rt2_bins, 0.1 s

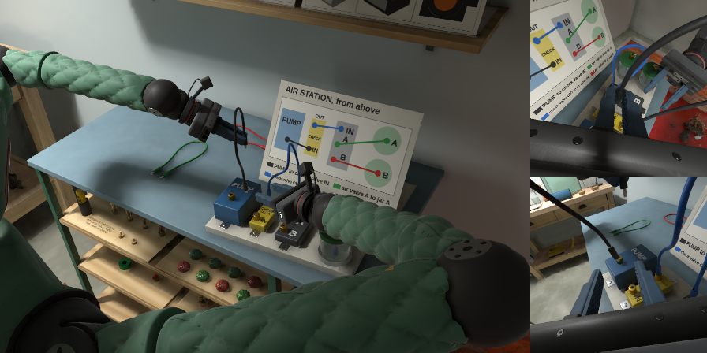R 640 -97 178, 13 95 -27, 99 -13 0, 43. L 682 22 266, 47 -73 -50, -84 -54 0, 11. Base. Camera -58 -732 941, 59 54 -60, 65 -76 -5

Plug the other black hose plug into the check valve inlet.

0 127 134 129 123 128 128 156 128 128 128 128 128 128 254 128 128 128
